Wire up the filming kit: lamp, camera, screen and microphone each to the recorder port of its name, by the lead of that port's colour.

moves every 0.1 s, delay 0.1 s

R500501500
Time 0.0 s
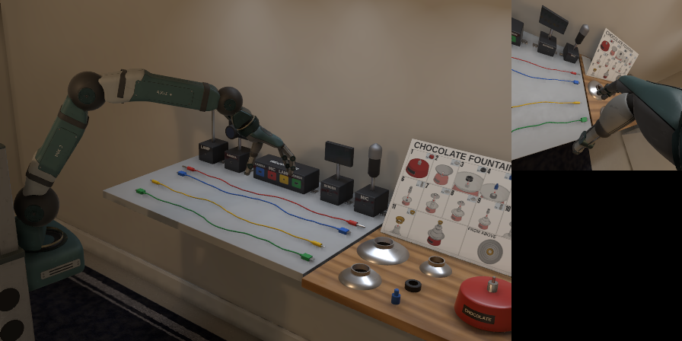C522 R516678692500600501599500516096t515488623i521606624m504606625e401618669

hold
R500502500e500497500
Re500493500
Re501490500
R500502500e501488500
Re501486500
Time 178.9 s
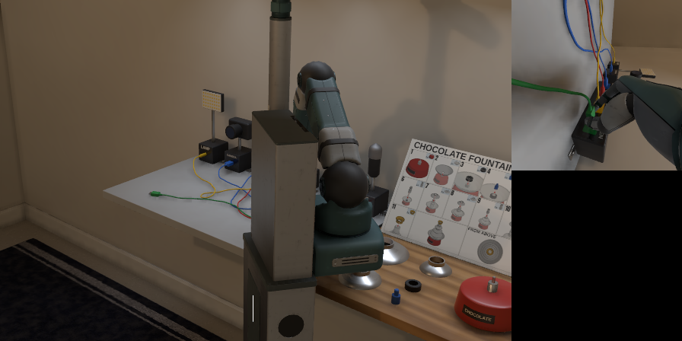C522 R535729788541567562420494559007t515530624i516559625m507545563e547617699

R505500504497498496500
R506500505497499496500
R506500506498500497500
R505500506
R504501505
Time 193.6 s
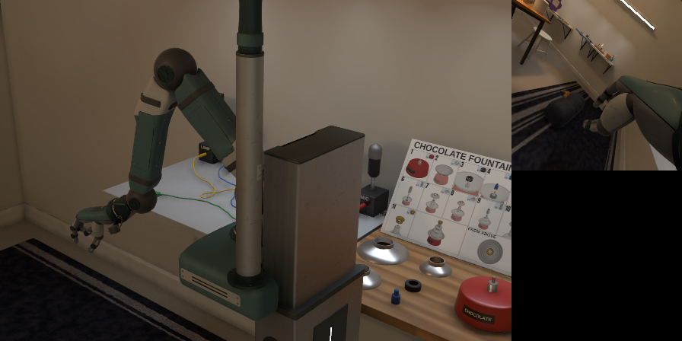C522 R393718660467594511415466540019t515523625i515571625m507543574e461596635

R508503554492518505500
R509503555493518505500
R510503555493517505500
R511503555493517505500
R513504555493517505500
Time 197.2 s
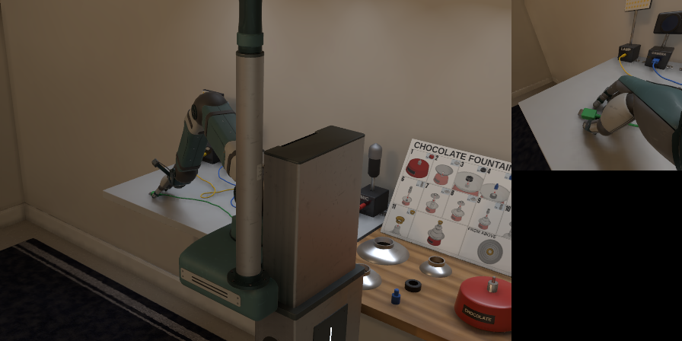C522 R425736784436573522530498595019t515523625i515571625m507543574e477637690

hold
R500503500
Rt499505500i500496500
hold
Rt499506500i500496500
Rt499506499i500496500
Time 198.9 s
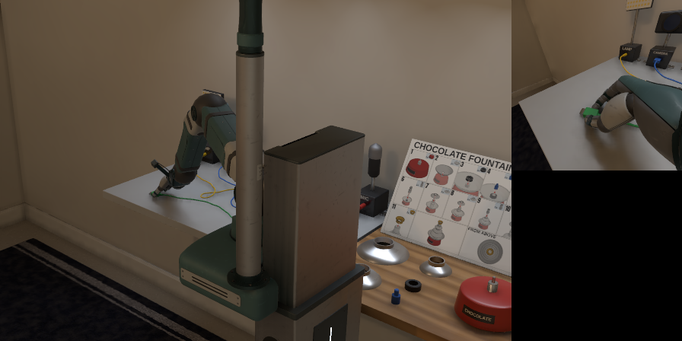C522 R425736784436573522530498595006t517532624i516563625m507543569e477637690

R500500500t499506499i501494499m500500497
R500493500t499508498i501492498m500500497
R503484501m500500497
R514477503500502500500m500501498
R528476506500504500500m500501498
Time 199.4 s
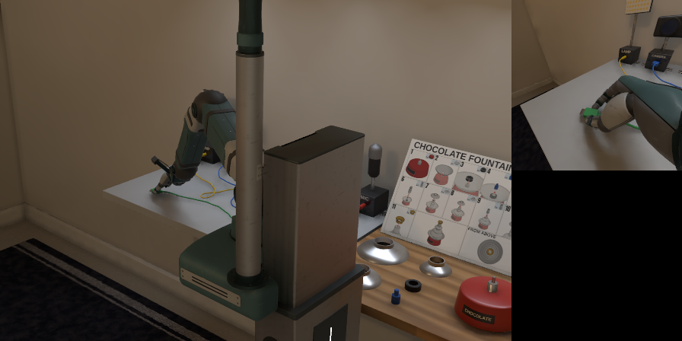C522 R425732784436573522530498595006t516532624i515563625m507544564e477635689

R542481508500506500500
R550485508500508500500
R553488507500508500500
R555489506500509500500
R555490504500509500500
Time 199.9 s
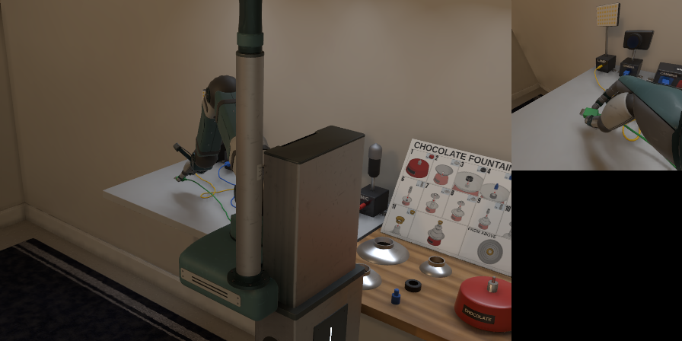C522 R448722788439573530542498591006t516532624i515563625m507545563e487624688

R556490502500509500500
R555491499500509500500
R555491497500509500500
R555491495500509499500
R556491493500509499500t501508498
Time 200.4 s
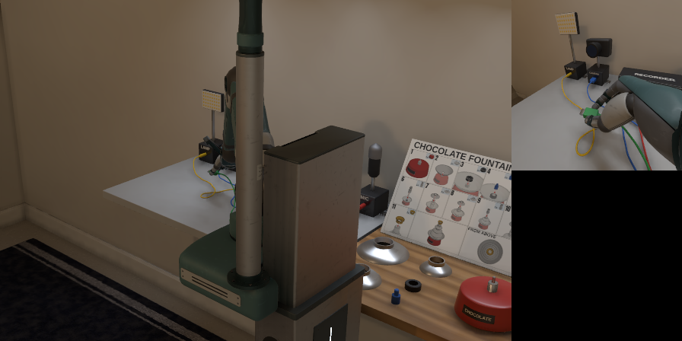C522 R476717789444573539556498583006t516532624i515563625m507545563e499617686

R555491491500509500500
R555491488499509500500
R554492486499509500500
R553492484500509500500t501509497i502491497
R552492481500509500500t501511497i502489497
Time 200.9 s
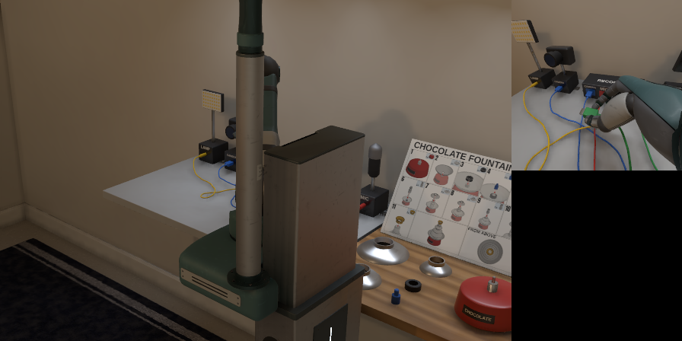C522 R504712783451573547568498573006t516532624i515563625m507545563e510609682

R552492479500509499500t500509498i501491498
R551492476500509499500
R550492474500509500500
R548492471499510500500t501511496i502489496
R547493469499510500500t501513496i502487496
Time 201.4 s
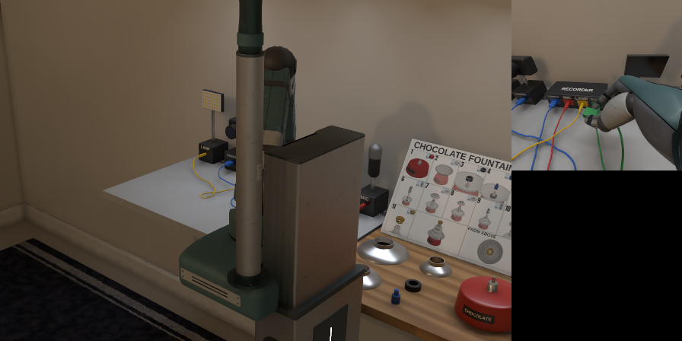C522 R530707772459573555579498561006t516533624i515563625m507544563e520602674

R545493467500510500500t501515495i502485495
R544494464500510500500t501517494i503484494
R541494462500510500500t501519493i503482493
R539494459499510500500
R537495457499510500500i503482494
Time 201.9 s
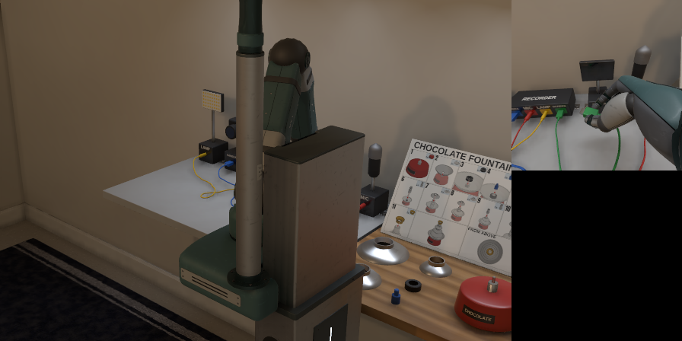C522 R552703755469573561589498546005t517533624i515562625m507544563e527595664

R535496455500510500500
R531497455500510499500
R526498458500509500500
R519500467499507500500
R513502476499505500500
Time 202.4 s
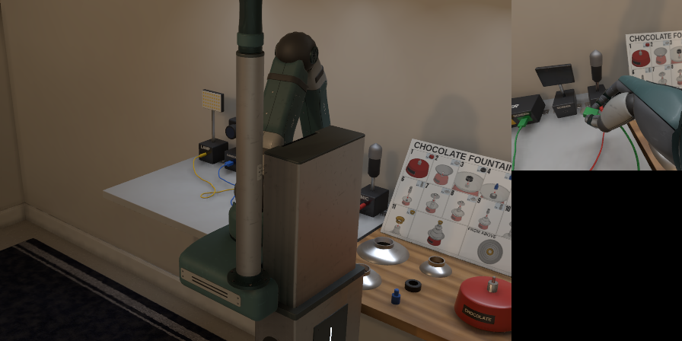C522 R568701733480573565595498531005t517534624i515563625m507544563e531589653

R507502488t501514495i503484494
R503501496t501509498i502490497
Rt500507498i501492498
hold
hold
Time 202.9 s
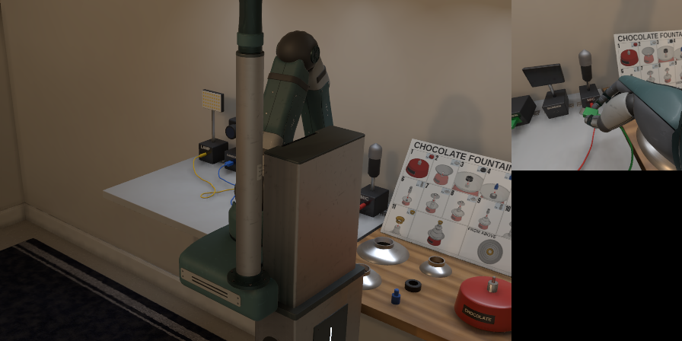C522 R570701729482573565596498528006t517532624i515563625m507544563e531588650

hold
hold
hold
hold
B502500500
B508500500
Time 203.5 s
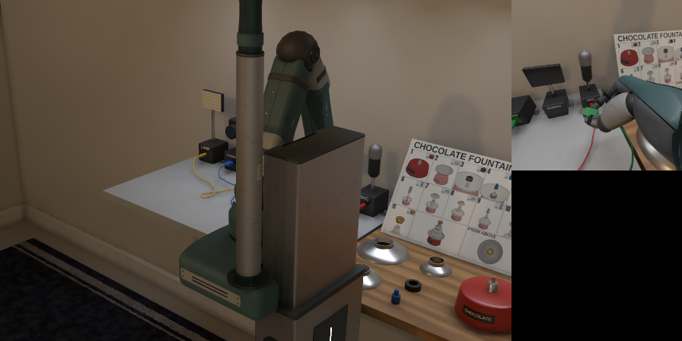C522 R570701729482573565596498528006t517533624i515563625m507544563e531588650

B517500500
B526500499
B534500499
B541500499
B549500499
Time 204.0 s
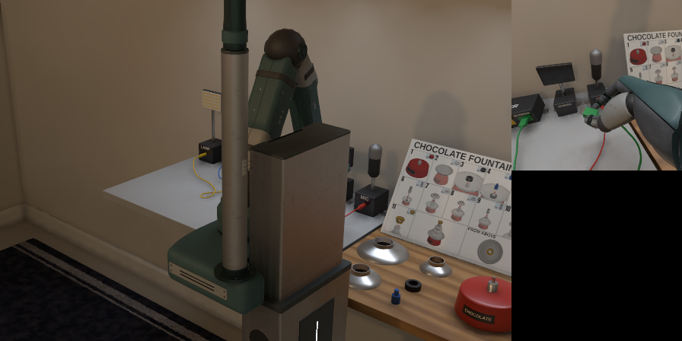C522 R562701736482573566596498528006t517533624i515563625m507544563e524588656

B555500499
B561500498
B566500498
B569500497
B572500497
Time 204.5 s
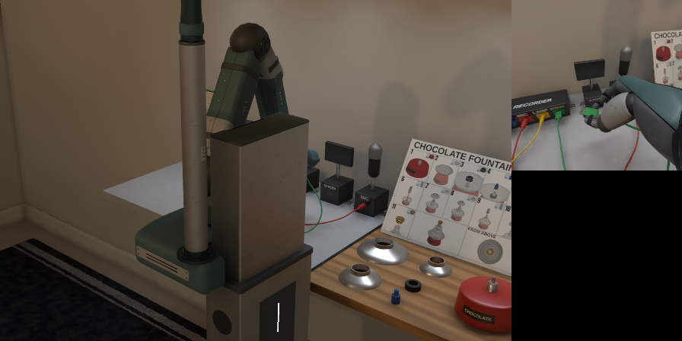C522 R540701756483573566596498527006t516533624i515563625m507544563e503588675

B575500497
B576500497
B575500497
B574500497
B571500497
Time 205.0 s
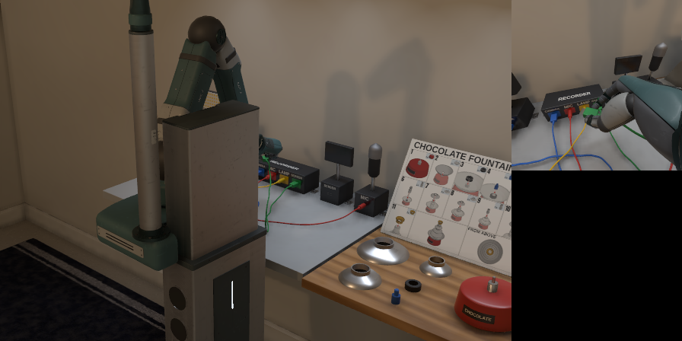C522 R512701781483574566597498526006t516533624i515563625m507544563e475588700

B569500497
B565500497
B559500498
B553500498
R501501499 B547500498
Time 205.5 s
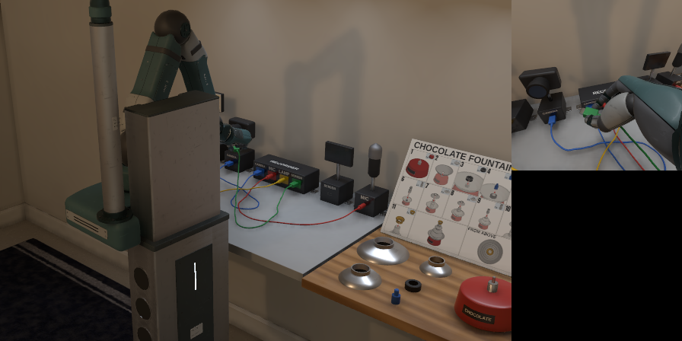C522 R488701802484574566597498525006t516533624i515563625m507544563e449588723

B540500498
B532500499
B523500499
B515500499
hold
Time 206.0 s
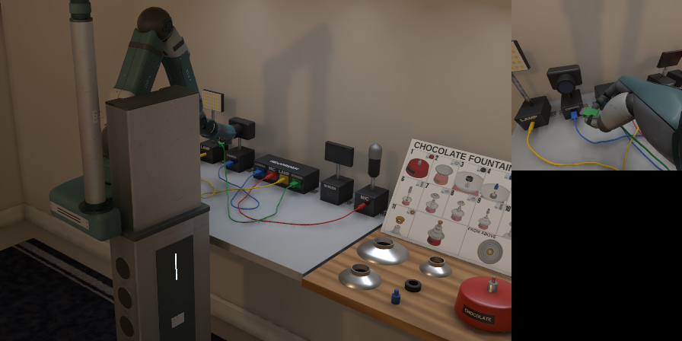C522 R476701814484574566597498525006t516533624i515563625m507544563e436588736

B505500494
B510500484
B519499470
R499502501 B527499458
B535498447
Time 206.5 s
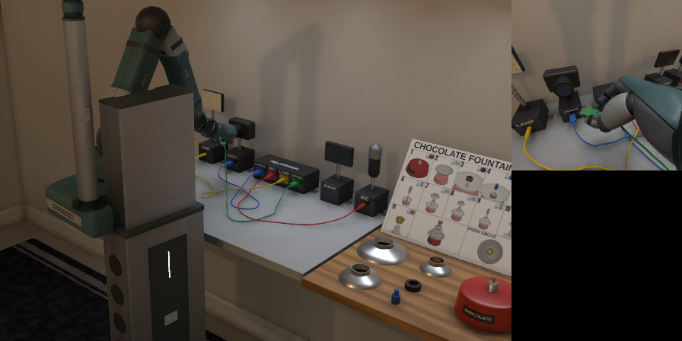C522 R479701814488573567598498519006t516533624i515563625m507544563e433588739

B541497438
R500501501500500500500 B546497430
R501501500 B549496426
B552496422
B553496419
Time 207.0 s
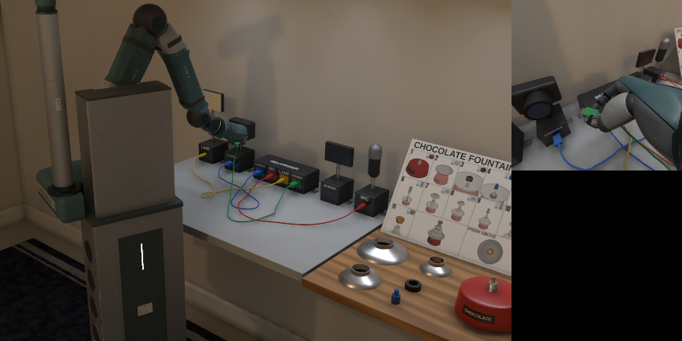C522 R492701814505573568600498495006t516533624i515563625m507544563e430588751

B554496420
B552496420
B549496425
B545497432
B540497440
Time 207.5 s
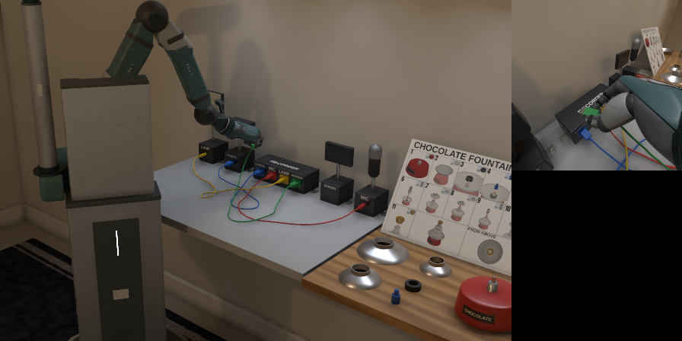C522 R507701810524574564594498467006t516533624i515563625m507544563e429588767

R500501500 B534498449
B527498460
B519499473
R500501500 B511499484
R499501500
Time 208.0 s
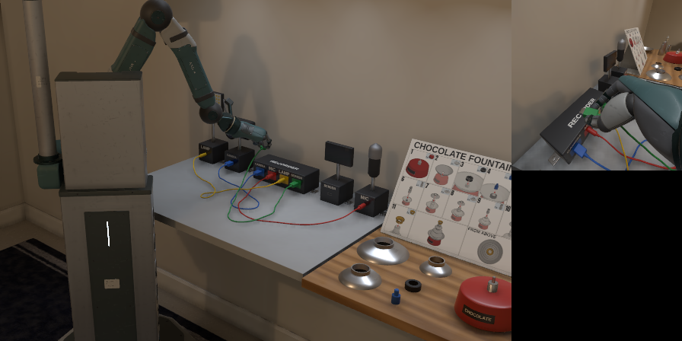C522 R513701808533574559588498453006t516533624i515563625m507544563e431588778

hold
R500501500
hold
hold
hold
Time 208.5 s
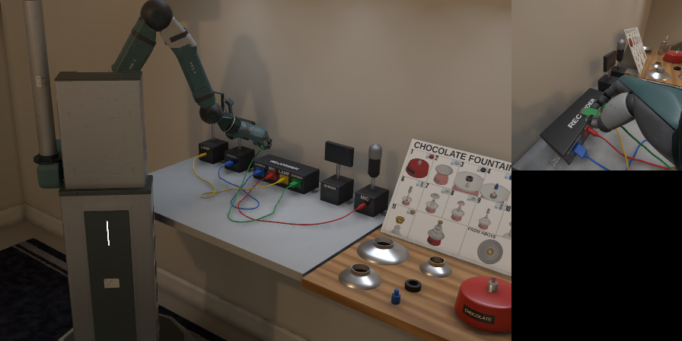C522 R514701808533573559588498453006t516533624i515563625m507544563e431588778

hold
hold
R506505494500502500500
R513509487500504500500
R522514477500506501500
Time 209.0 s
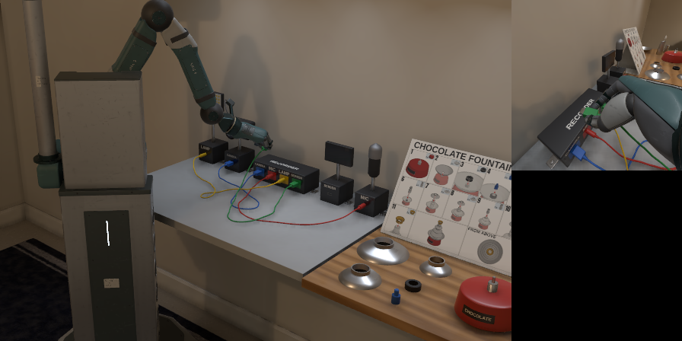C522 R515702806534573559588498452006t516533624i515563625m507544563e431588778

R528516470499507501500
R533519465499508501500
R534520462499508500500t501510497i502489497
R535521461500508500500t501512496i502487496
R535521461500508500500t501514496i502485495
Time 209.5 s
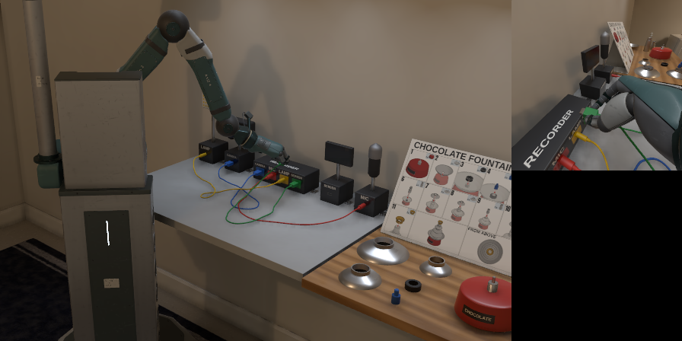C522 R531711791540574554581499441006t517533624i515563625m507544563e443596774

R535521461500508501500t501515495i503484494
R534520461499507501500t501517494i503482493
R534520461499507501500t501518494
R534520462499507500500i503482494
R534521466500506500500
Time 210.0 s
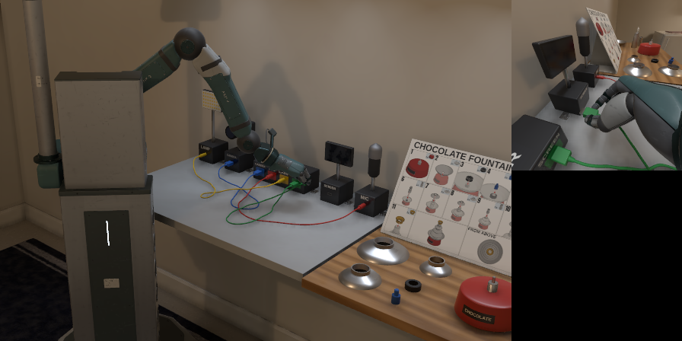C522 R549721772545575548573500431005t517533624i515562625m507544563e456608767

R532520473500504500500
R524517488
R515512501499499500500
R507507505
Rt501512496i502487496
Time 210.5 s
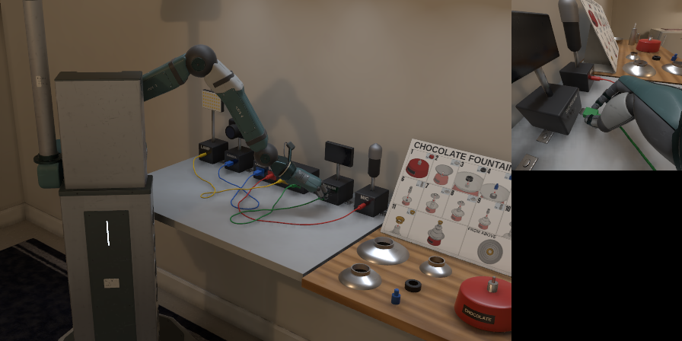C522 R561729765546576546570500429005t517533624i516562625m507544563e465620763

Rt500507498i501492498
hold
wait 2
R501501502499499498500
R502500505498498496500
R504501506498498496500
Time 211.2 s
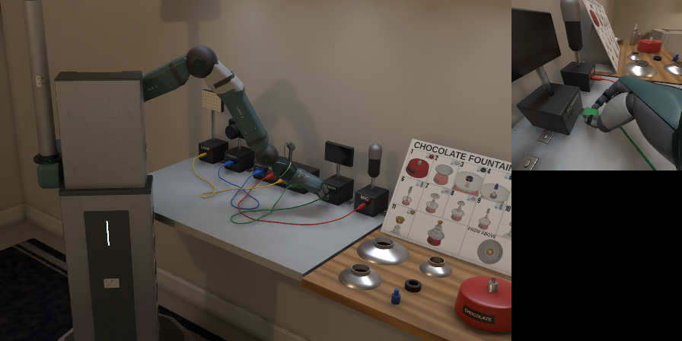C522 R562729765547575546571499429006t517532624i515563625m507544563e465620763

R505501506498498497500
R505501506
R504501505500499500500
R503501504t501509497i501491497
Rt503511497i502489497
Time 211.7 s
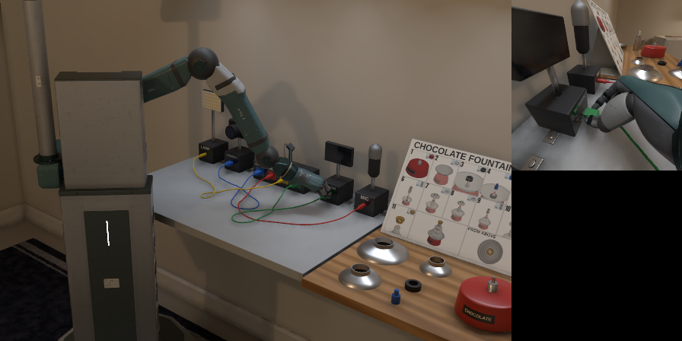C522 R564729768548575546573495432006t515532624i515563625m507544563e466622765

Rt503513496i502487496
Rt502515495i502485495
Rt502517495i503483494
Rt502518494i503481493
hold
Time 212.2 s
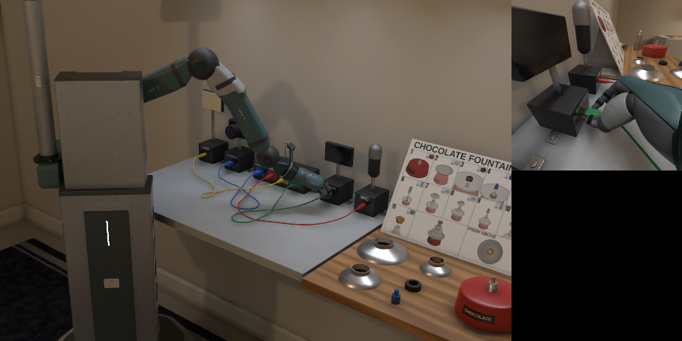C522 R564729769548575546573495432005t516533624i515562625m507544563e466622765

hold
R498501498
R496501496500501500500
R496501495t502515495i503484495
R496501495500501500500t501509497i502490497
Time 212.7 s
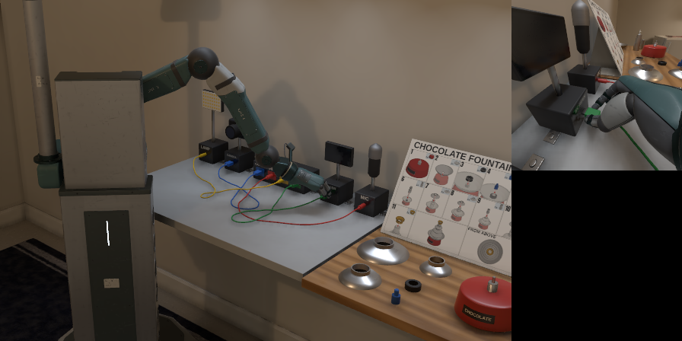C522 R563729768548575546573495432005t517533624i515562625m507544563e466622765

R497501497t500507498i501492498
hold
R500501500
hold
hold
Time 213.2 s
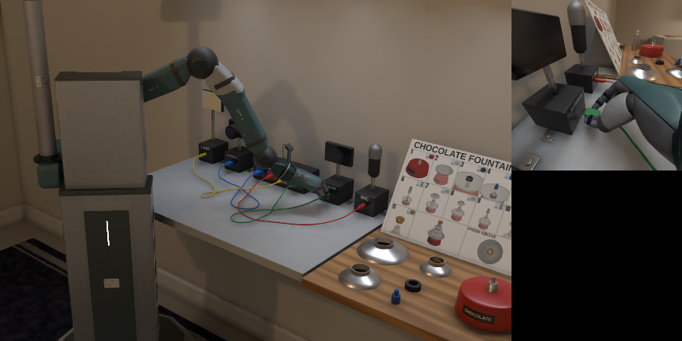C522 R562729767549575545572495431006t517532624i515563625m507544563e466621764

R502501502499499500500
R505502504499498501500
R506502505
R505502504
R504501504500499500500
R503501504
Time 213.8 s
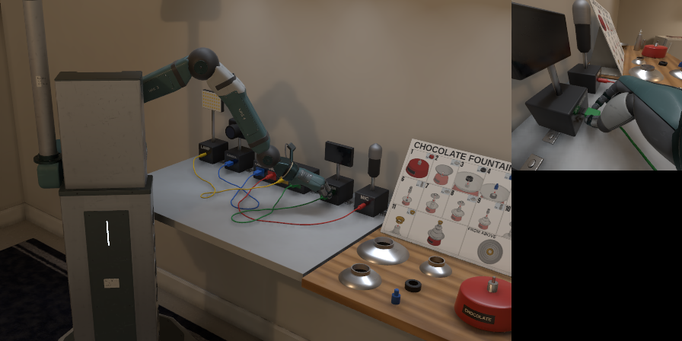C522 R564729768547575545573495432006t516532624i515563625m507544563e466622765

Rt502510497i502490497
Rt503512497i502488496
R502501502t503514496i502486495
Rt503516495i502484495
Rt504518494i503483494
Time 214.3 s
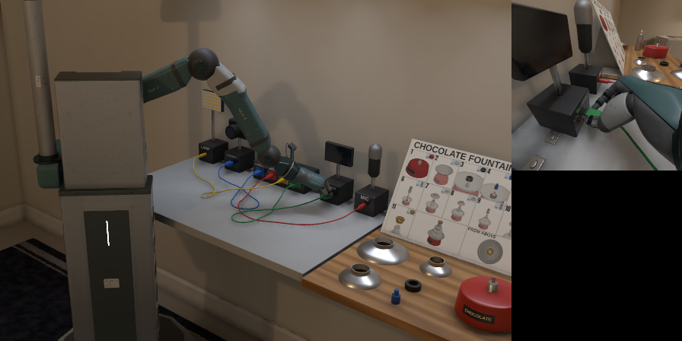C522 R565729769547576546574495433006t515533624i515562625m507544563e466622765

Rt504519494i503482494
R500502501
R499502499
R497502496500501500500
R496502495
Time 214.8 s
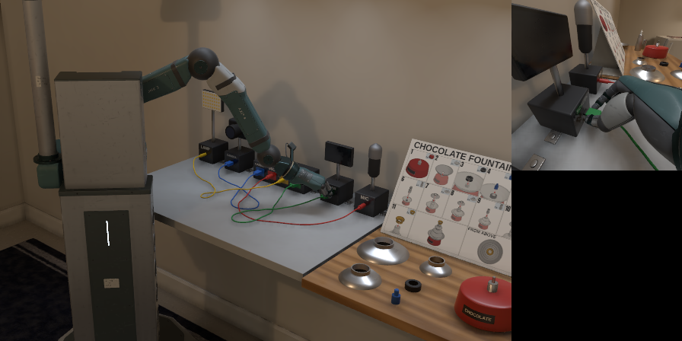C522 R564729769547576546574495433005t517533624i515562625m507544563e466622765

R496501496t501512497i502487496
R498501498t500506498i501491497
Rt500507498
Ri501492498
hold
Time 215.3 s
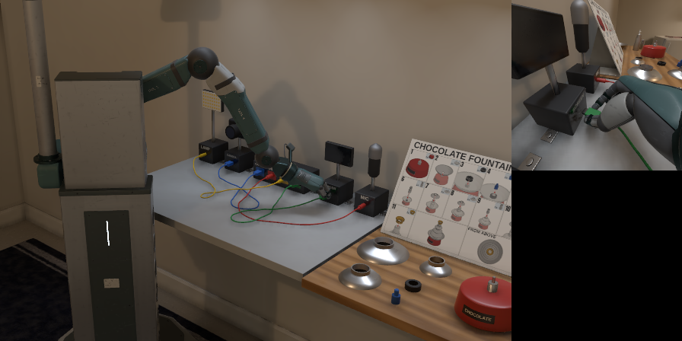C522 R563729767547576545573495432006t517532624i515562625m507544563e466622764

R500500501499499499500
R500500502497498498500
R500500503497497498500
R502500504498498499500
R503500505499499499500
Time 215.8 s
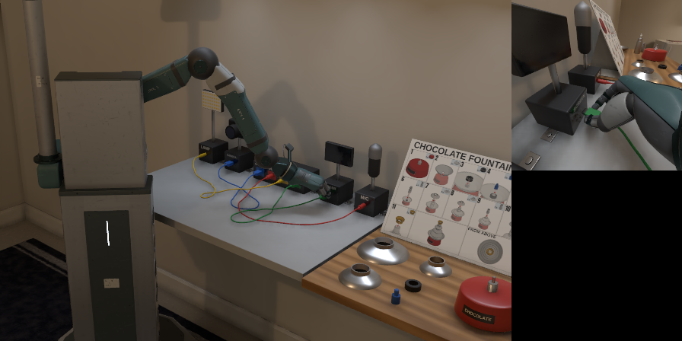C522 R563729768548576544574491434006t517532624i515563625m507544563e466622764

R504501505500499499500
R503501504
Rt500509497i501491497
R502501502t501511497i502489497
Rt501513496i502487496
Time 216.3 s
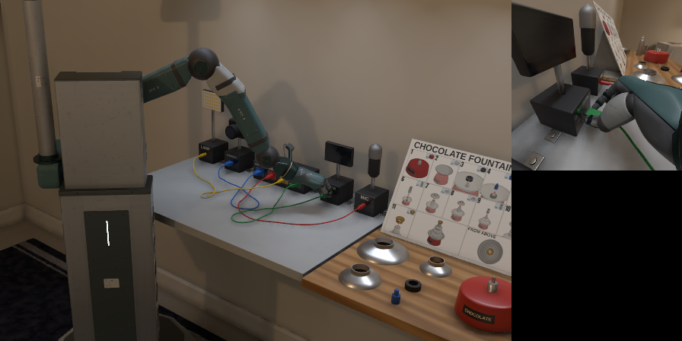C522 R564728769548576544575490435006t516532624i515563625m507544563e466622765

R501502503t502515495i503485495
R502502503t503520493i504480492
R503502505500499500500t504528488i505471487
R505502508t504529487i505470486
R506503511500498500500
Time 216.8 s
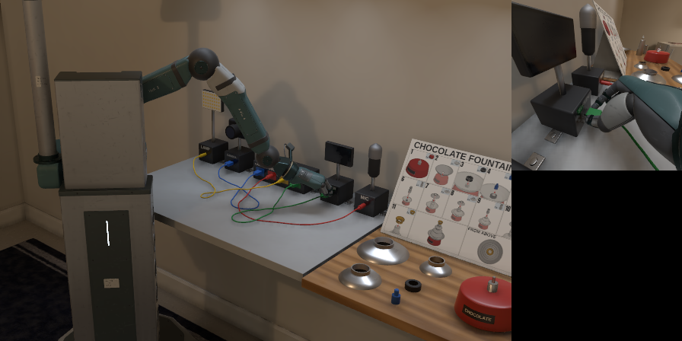C522 R565729770548576544575490435005t516533624i517562625m507544563e466622765

R506503513
R506504512500498500500t505529487
hold
hold
R501504504500500500500
